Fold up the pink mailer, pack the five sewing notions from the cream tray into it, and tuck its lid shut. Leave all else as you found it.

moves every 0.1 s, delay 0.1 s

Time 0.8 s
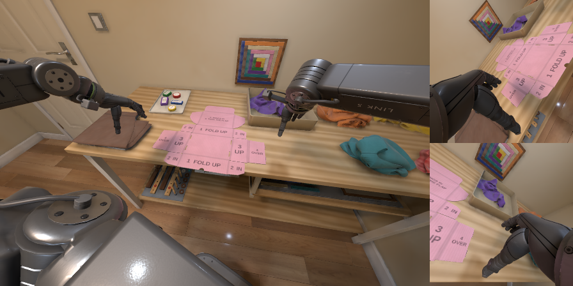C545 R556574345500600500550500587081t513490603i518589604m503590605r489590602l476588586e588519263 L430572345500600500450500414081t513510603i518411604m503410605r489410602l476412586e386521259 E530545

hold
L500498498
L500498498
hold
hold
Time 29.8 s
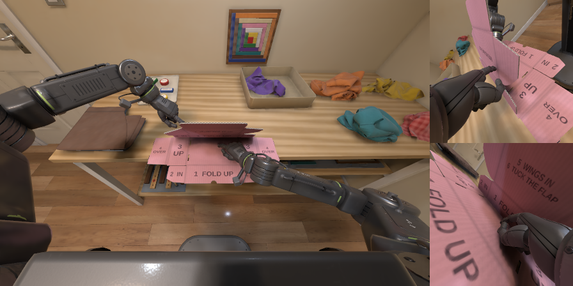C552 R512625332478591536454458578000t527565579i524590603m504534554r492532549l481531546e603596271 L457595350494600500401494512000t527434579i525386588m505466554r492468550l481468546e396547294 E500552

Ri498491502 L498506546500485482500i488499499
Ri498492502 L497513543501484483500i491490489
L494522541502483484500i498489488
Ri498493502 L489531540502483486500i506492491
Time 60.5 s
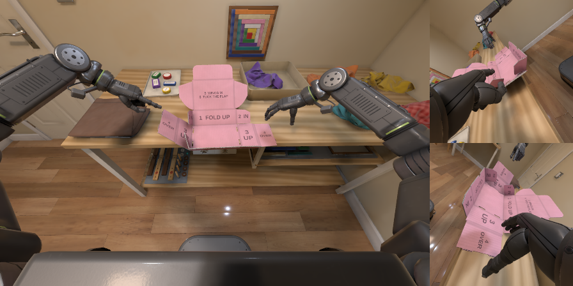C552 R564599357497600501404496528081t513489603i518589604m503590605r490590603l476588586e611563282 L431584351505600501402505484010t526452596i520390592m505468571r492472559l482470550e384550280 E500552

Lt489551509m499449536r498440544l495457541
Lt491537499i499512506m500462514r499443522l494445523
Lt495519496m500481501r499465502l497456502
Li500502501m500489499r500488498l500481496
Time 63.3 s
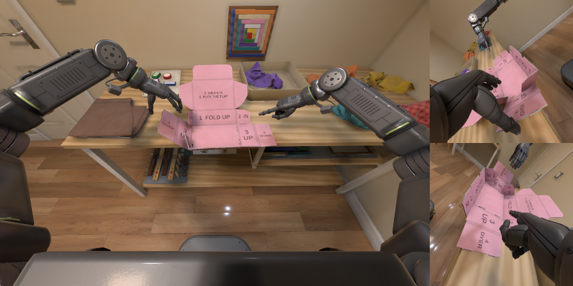C552 R564600357497600501404497528000t526570574i522621581m505526563r493521566l486525576e611563282 L460583351500600500401500486081t512511603i518411604m504411606r490410602l477413586e394548291 E500552

R501501496m500503496r499501495l503499496 L564515505e537504530
R502502492500500501500m500503496r499501495l503499496 L563520506e539507528
R505507479500498503500m500503496r499502496l503500496 L556525505500501499500e537509524
R510512465501497505500i500501498m500503496r500502496l502500496 L548530503
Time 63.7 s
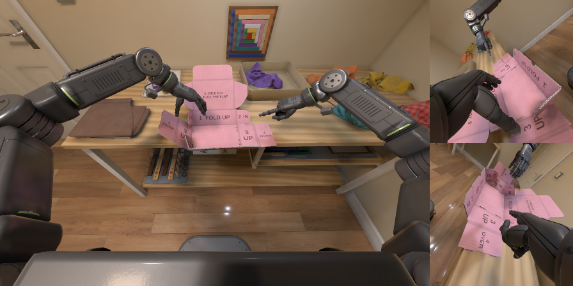C552 R564601355496600501404496528000t526570574i522621581m505529558r493522560l486524572e612563280 L481589353499600499401499487081t512511603i518411604m504411606r490410602l477413586e406549300 E500552

R513519452502495507500m500503497r500502496l502500496 L537538502
R515524445502494508500m500503497r500502496l502499495 L529547501
R512528446502494508500r499503496l502499495 L521553500
R508531452501494508500r499503497l501499495 L514553500501500500500
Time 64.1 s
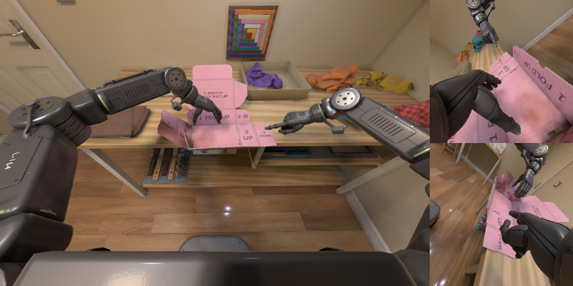C552 R568608339488599504403487522000t526570574i522620582m505533554r493526555l486523567e621564265 L492603354500600499401500488081t512511603i518411604m504411606r490410602l477413586e414556305 E500552

R500537463501494507500r499503497l501500496 L508546500
R492544472500495506500r500503497l501500496e502507489 L503536500e507516501
R490538482500496504500r500503497l501501496 L500526499
R492523490r500503498l500501496 L499520499
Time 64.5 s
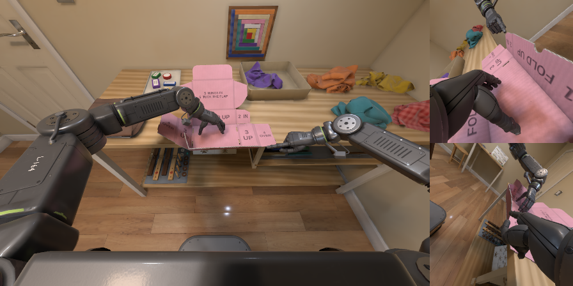C552 R567621328480598503403480516000t526570574i522620582m505533554r492530551l486523562e623565258 L495616355500600500401500488081t512511603i518411604m504411606r490410602l477413586e417562305 E500552

Rl500501496 L499514499
Rl500501496 L499510499
Rl500501496 L498510499
Rl500501496 L499509499
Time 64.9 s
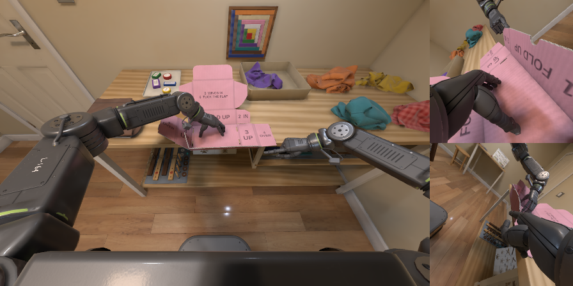C552 R567623328480598504403479515000t526570574i522620582m505533554r492532549l485524557e623566259 L495619355502600501401502488081t512511603i518411604m503410604r490410602l477413586e417564306 E500552

Rl500501496 Lm500500501
Rl500502497
Rl500502497 Lm499500502
Rl500502497
Rl500502497 Lt500499501
R500500500l500502497 Lm499499502
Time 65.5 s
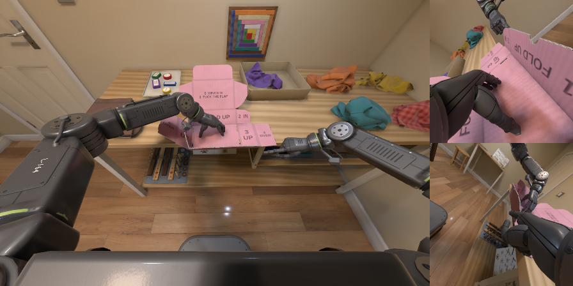C552 R567623328480598503403479515000t526570574i522620582m505533554r492532549l484527551e623566259 L495619355502600501401502488081t512511603i518411604m503411604r490410602l477413586e417565306 E500552

R500500501l500502497 Lt501498500
Rl499502497 Lm499499502
Rl499502497 Lm499499502
R500500501l499503498 Lt500499501
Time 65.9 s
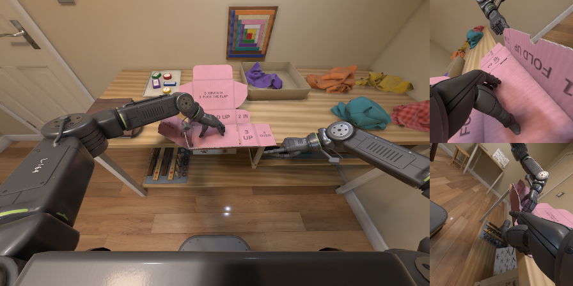C552 R567623328480598503403479515000t526570574i522620582m505533554r492532549l483530547e623566259 L495619355503600501401503488081t513510603i518411604m504411605r490410602l477413586e417565306 E500552

Rl500502498
Lm499498502
hold
R495500500
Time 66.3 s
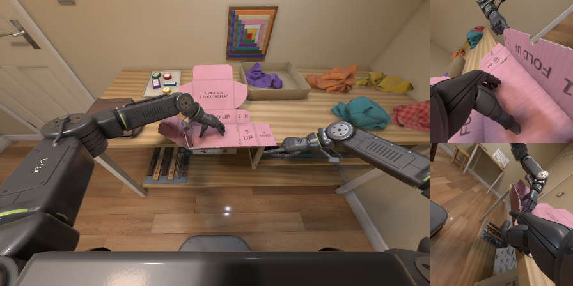C552 R567623328480598503403479515000t526570574i522621582m505533554r492532550l483531546e623566260 L495619356503600501401503488081t513510603i518411604m503411605r490410602l477413586e417565306 E500552

R478502499 Lt501500500
R467502503500499500500
R471496515500496499500
R483489531500492497500
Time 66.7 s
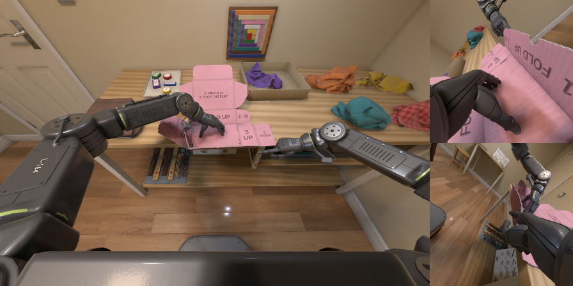C552 R559624330480598503403480514000t526570574i522621581m505533554r492532550l483531546e621569263 L495619356503600501401503488081t513511603i518411604m503411606r490410602l477413586e417565306 E500552

R492484548500487495500
R490484556500483494500e461506562 Lm499498501
R479487556500480493500i500504494e452498568
R466490549500478493500e446489567
